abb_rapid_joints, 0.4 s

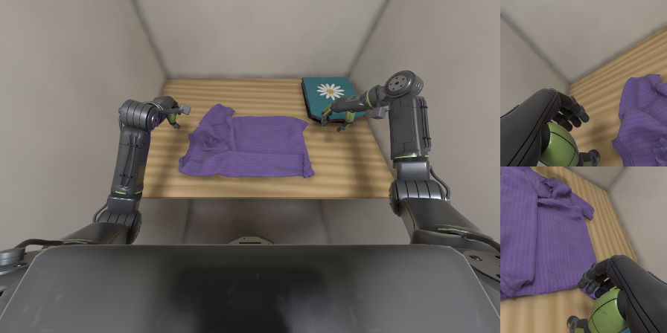R joints 39 35 -8 79 64 -91 -48, 544 -316 171, 0 -1 -100, 58 81 -1, 42, tips 15 19 124, 21 75 125, 4 75 126, -13 76 122, -28 78 109. L joints 22 24 -9 112 10 -79 25, 557 271 194, 27 0 -96, -95 -17 -27, 42, tips 15 -18 124, 21 -75 125, 4 -75 125, -13 -76 121, -28 -78 109. Torso joints 475. Base. Head 0 60. Camera 92 -1 646, 50 0 -87, 0 -100 0
T_ROB_R: MoveAbsJ [38.9,34.5,-8.1,78.7,64.3,-91.2,-47.5], vmax, fine, tool0;
T_ROB_R: g_MoveTo 41.6;
T_ROB_R: Set_thumb [15.0,18.6,124.2];
T_ROB_R: Set_index [21.3,75.2,125.2];
T_ROB_R: Set_middle [4.0,75.2,125.5];
T_ROB_R: Set_ring [-12.7,75.5,121.7];
T_ROB_R: Set_little [-28.0,77.5,109.4];
T_ROB_L: MoveAbsJ [22.1,23.5,-8.5,111.8,10.1,-79.3,25.3], vmax, fine, tool0;
T_ROB_L: g_MoveTo 41.7;
T_ROB_L: Set_thumb [14.6,-18.5,124.3];
T_ROB_L: Set_index [20.9,-74.9,125.3];
T_ROB_L: Set_middle [3.9,-75.4,125.1];
T_ROB_L: Set_ring [-12.5,-75.7,121.4];
T_ROB_L: Set_little [-27.9,-77.6,109.2];
Set_torso [474.8];
Set_base [0.0,0.0,0.0];
Set_head [0.0,59.9];

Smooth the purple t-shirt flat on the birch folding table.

T_ROB_R: MoveAbsJ [38.2,34.9,-7.7,80.2,64.5,-91.5,-46.9], vmax, fine, tool0;
T_ROB_R: g_MoveTo 41.7;
T_ROB_R: Set_thumb [15.0,18.4,124.2];
T_ROB_R: Set_index [21.3,74.5,125.1];
T_ROB_R: Set_ring [-12.6,75.6,121.7];
T_ROB_R: Set_little [-28.0,77.1,109.4];
T_ROB_L: MoveAbsJ [21.8,23.8,-8.2,112.9,10.4,-80.0,25.3], vmax, fine, tool0;
T_ROB_L: g_MoveTo 41.9;
T_ROB_L: Set_thumb [14.7,-18.9,124.3];
T_ROB_L: Set_index [20.9,-75.2,125.2];
T_ROB_L: Set_ring [-12.5,-75.3,121.4];
T_ROB_L: Set_little [-27.8,-77.2,109.2];
Set_base [69.6,-24.9,0.1];
Set_head [-0.2,59.9];
